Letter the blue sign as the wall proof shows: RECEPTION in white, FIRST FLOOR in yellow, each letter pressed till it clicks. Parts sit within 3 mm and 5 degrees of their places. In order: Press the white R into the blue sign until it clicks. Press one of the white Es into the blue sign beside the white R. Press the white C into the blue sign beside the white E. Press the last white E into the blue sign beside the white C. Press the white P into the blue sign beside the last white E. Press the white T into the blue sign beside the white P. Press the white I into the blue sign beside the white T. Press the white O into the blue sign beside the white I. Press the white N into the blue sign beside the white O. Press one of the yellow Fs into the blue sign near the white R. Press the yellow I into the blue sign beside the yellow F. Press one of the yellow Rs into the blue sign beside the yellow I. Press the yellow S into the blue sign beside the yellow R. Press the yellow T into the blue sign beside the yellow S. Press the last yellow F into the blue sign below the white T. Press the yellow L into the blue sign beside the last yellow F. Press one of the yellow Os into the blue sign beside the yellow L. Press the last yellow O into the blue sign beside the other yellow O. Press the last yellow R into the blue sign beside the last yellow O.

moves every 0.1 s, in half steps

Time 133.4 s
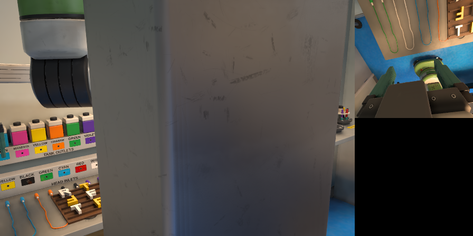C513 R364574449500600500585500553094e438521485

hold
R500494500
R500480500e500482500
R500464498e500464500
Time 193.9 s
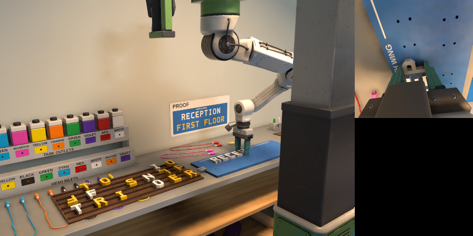C513 R579636623499600500556500417049e622525575

R500512500
R500498500
R500496500
hold
hold
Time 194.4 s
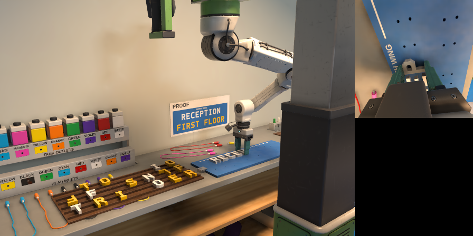C513 R579636623499600500556500417049e622525575

R500496500502500498515
hold
hold
hold
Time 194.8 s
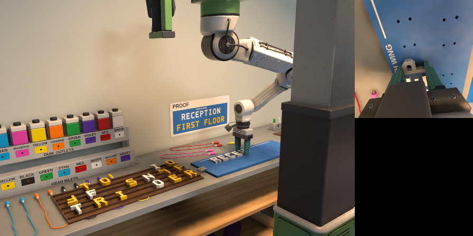C513 R579636623500600500556500417050e622525575

hold
R500498500500500500500
hold
hold
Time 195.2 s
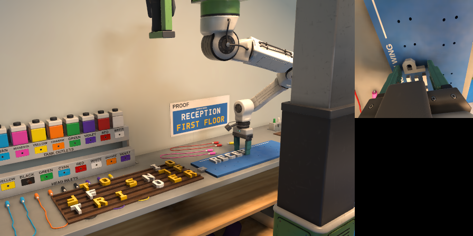C513 R579635623500600500556501417064e622524575

R500490498
R500472498
R486452494
R464438487
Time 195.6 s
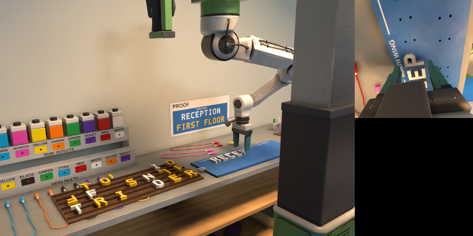C513 R577628622500600501556501417064e623520575

R435442473e498476514
R405462462e489504524
R387482455e477524541
R381494453e465542551
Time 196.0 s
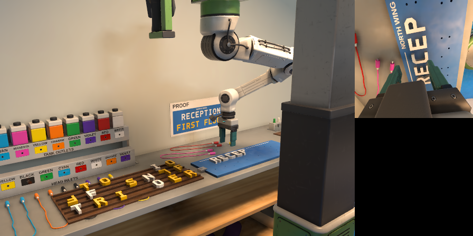C513 R556621613500600501556501417064e621519580

R379498453e455556555
R379500453e445564557
R379500453e435568559
R379500453e423572560
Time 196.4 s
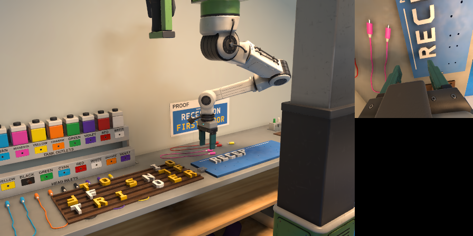C513 R529621603500600500556501417064e610532593

R381500451e411574556
R383500447e401576550
R387500441500498500500e395576540
R390500432e391576528
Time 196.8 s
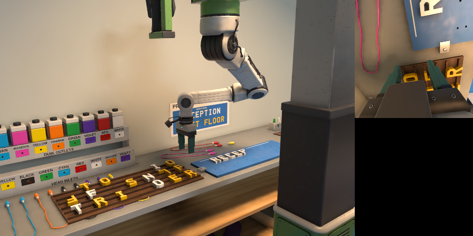C513 R504621591500600500557500418064e589549603

R398500420e388574514
R408500410e390572500
R414498406e390570488
R414498404e385568477
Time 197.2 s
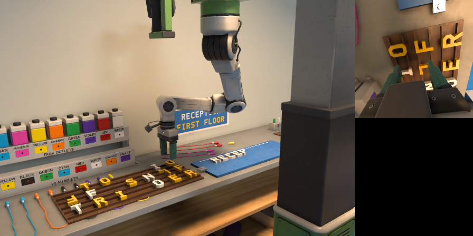C513 R484621571500600500557500418064e564565604

R414500402e385564463
R416500402e387560451
R416500402e389554438
R416500402e392548430
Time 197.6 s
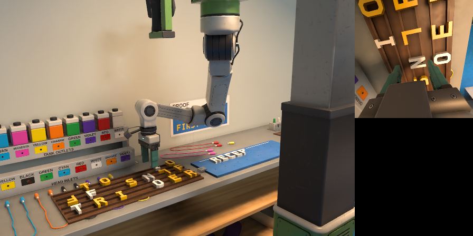C513 R466621550500600500557500418064e539578593

R420500406e400538426
R424500414e410528428
R428498420e419516436
R434500423500498502500e413496460
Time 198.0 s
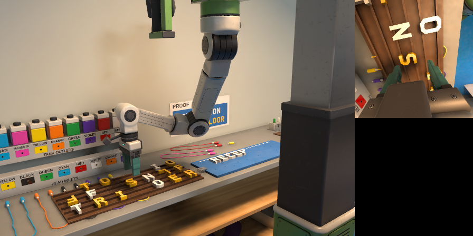C513 R450621531501600500557500418064e518584578

R434500427e402472490
R428500426e382450505
R420498416e364430499
R414498408e356416481
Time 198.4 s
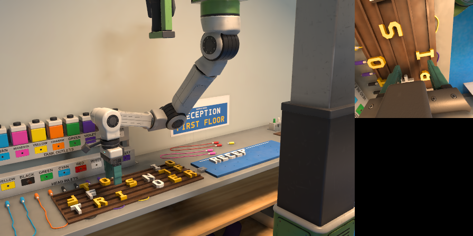C513 R435621513501600501558500418064e493575575

R410496404e365414457
R412494406e392432430
R416494410
R428504424
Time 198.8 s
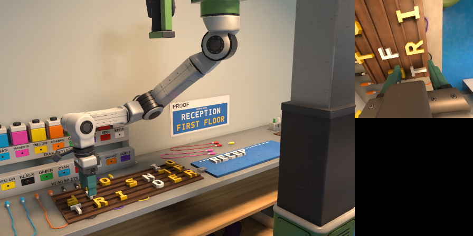C513 R418621493501600501558500418064e469560561

R445520445
R463528469
R480528488
R490520500
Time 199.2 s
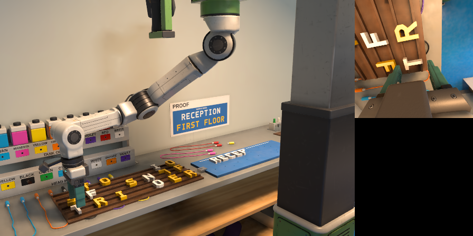C513 R412628487501600501558500418064e465557550

R496510502
hold
hold
R500498500
hold
R500498500
hold
R500498500
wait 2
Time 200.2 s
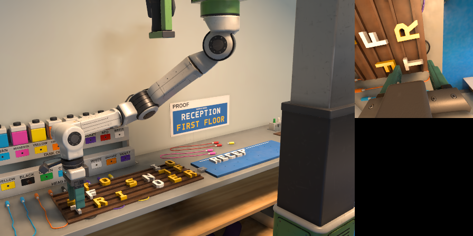C513 R412628487500600500558500418064e465557550

R500508500
R500516500
R502522500
R500524500
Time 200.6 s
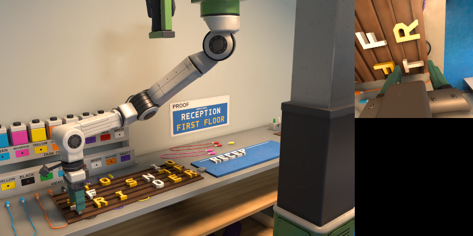C513 R412631487500600500558500418064e465558549

R500520500
R500512500500500500460
R500504502500500500460
R500500500500500500460
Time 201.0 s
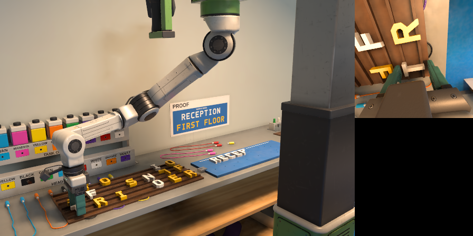C513 R412634487500600500558500418064e466558548

hold
R500500500500500500460
R500500502500500500460
R500496502500500500490
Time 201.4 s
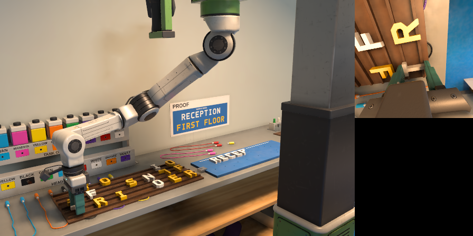C513 R412634487500600500558500418049e466558548

R500482500500500500490
R504464504500500500490
R518446520
R537438541
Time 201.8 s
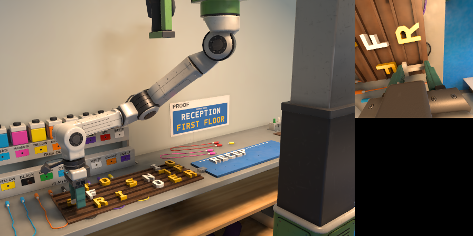C513 R414627489500600500558500418049e466558553

R560454569e544526587
R576478588
R584492596
R586498598
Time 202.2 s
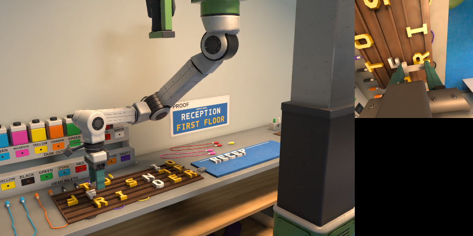C513 R428621506499600500558500418049e478564573

R588500598e578508600
R588500598e580496600
R586502598500502498500
R586502598
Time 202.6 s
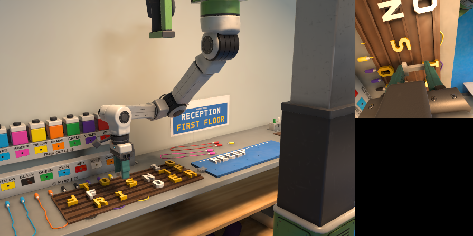C513 R446621527499600500557500418049e497565594

R586500598
R586500598e608476576
R586500600e614468569
R586500600e617458563
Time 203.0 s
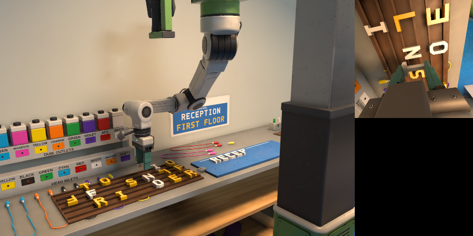C513 R465621548499600500557500418049e520560610

R586500600e621448557
R586500598e623442547
R586500598e633446527
R586500596e632444515
